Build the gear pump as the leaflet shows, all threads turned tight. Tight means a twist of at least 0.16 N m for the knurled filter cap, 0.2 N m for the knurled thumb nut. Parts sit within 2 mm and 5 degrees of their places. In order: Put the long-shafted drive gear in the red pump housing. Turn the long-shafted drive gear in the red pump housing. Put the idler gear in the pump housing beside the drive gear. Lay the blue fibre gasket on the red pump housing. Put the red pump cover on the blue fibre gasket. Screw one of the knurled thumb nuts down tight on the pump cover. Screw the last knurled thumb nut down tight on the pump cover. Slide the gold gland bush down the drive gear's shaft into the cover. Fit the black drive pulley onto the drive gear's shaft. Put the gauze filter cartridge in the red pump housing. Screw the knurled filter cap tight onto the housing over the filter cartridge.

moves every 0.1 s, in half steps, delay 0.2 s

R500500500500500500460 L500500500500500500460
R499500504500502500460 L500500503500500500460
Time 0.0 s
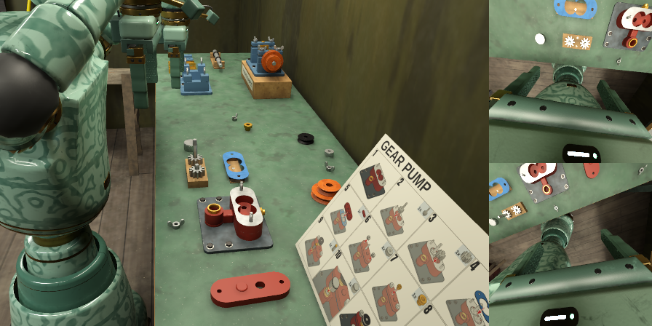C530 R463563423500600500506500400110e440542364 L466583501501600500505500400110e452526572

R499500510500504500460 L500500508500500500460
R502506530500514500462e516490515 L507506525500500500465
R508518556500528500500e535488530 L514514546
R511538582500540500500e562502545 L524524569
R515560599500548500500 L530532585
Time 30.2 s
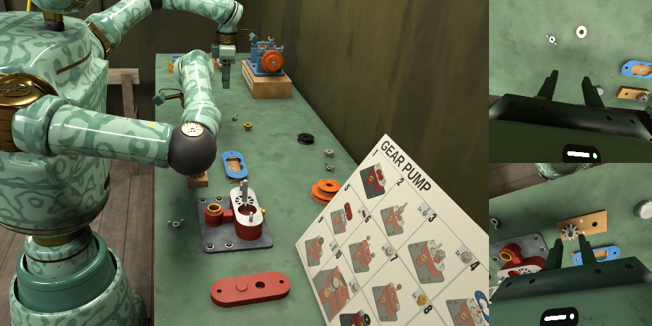C530 R477628489500600500482500598030e482586418 L494611572500600500509500400046e432552612

R501540499e496534496
R501540499
R500532500
R500520500
R499510499
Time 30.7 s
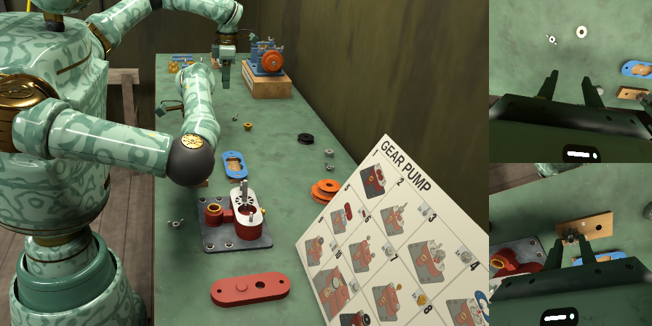C530 R478636488500600500482500598030e481593418 L494611572500600500509500400046e432553612

hold
hold
R499498501500500500470
hold
hold
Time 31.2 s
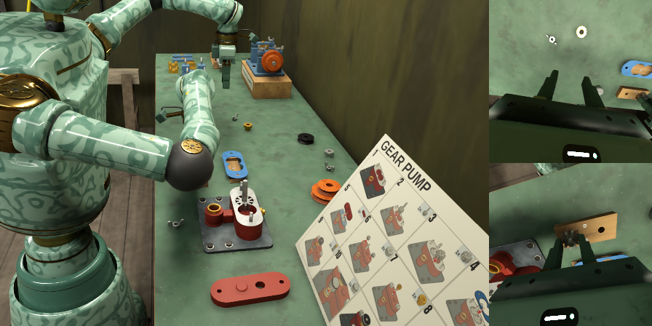C530 R478639488500600500482500598026e481594417 L494611572500600500509500400046e432553612

R499500499
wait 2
R499494499
R499486499
R503466497
R504448493500498500500
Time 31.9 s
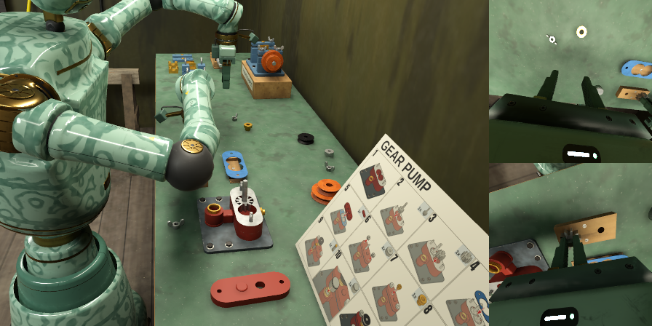C530 R478638488500600500482500598011e481594417 L494611572500600500509500400046e432553612

R513434480500494500500
R526428464500492500500
R539428443500490500500
R549432430500488500500
R554442422500484500500
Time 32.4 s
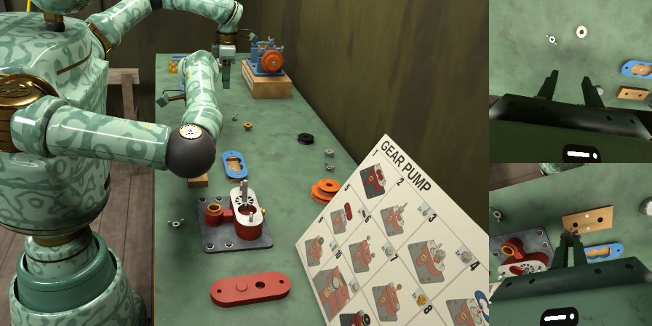C530 R482623483500600500478500598011e481581410 L494611573500600500509500400046e432553612

R555458420499484499500
R555476420499484499500
R555488423499486499500
R554494422499486499500e477492451
R551498425499486499500
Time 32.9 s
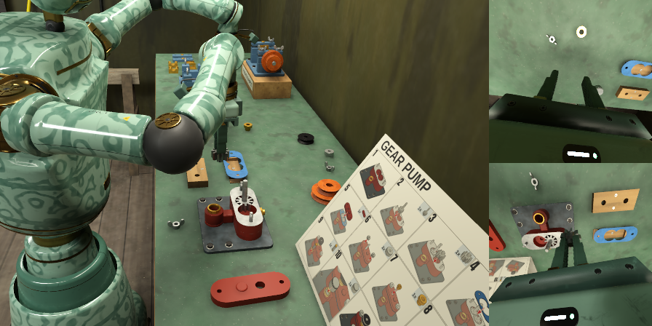C530 R495612464500600500466500594011e477572396 L494611572500600500509500400046e432553612

R544504435500486500500
R538510448500490500500
R524526465499494499500
R513540477499496499500
R505550489
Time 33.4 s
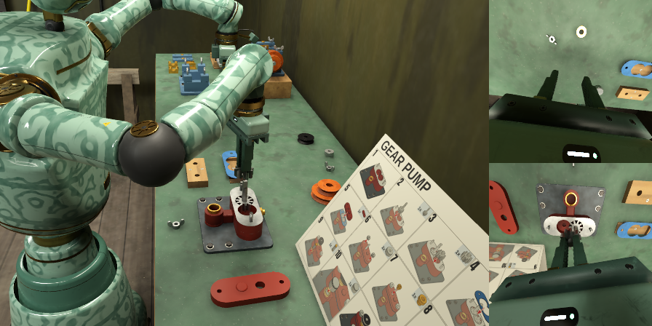C530 R508613445500600500455499589011e471572384 L494611572500600500509500400046e432553612

R501550496500498500500
R499542499
R499530499
R497516500
R499506501
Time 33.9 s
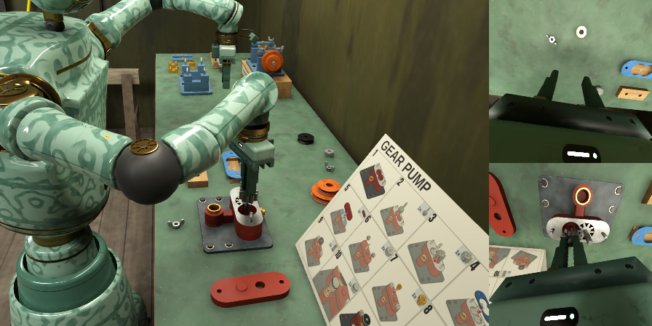C530 R510625443500600500453500588011e471578383 L494611572500600500509500400046e432553612

hold
hold
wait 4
R497500500
R497504500
R499508499
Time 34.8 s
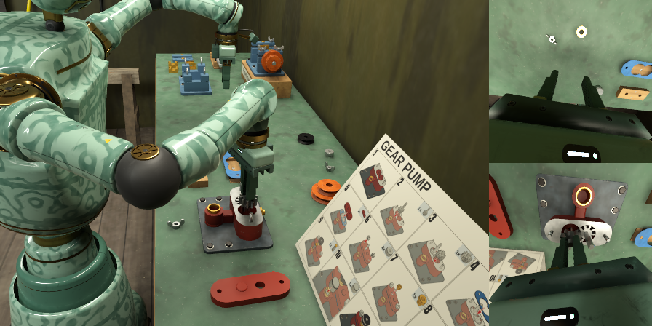C530 R510627443500600500453500588011e471579383 L494611572500600500509500400046e432553612

R499514499
R500520500
R500522500
R497524500
R497522500
